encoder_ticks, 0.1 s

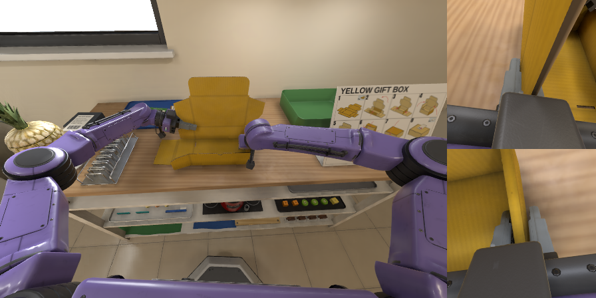R joints 106 35 73 108 -91 -80 99, 574 -85 30, 56 4 -83, 6 -100 0, 21. L joints 96 41 68 61 21 -79 -80, 639 150 81, 6 -95 -30, -100 -4 -9, 6. Torso joints 585. Base. Head 2 48. Camera 127 3 500, 67 2 -74, 3 -100 0
3249,2450,2881,3273,1013,1139,3171,21,3138,2517,2826,2737,2290,1154,1139,6,585,0,0,2048,2070,2593

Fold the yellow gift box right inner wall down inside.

3249,2445,2875,3274,999,1140,3189,28,3142,2512,2823,2736,2285,1156,1141,0,585,0,0,2048,2069,2593
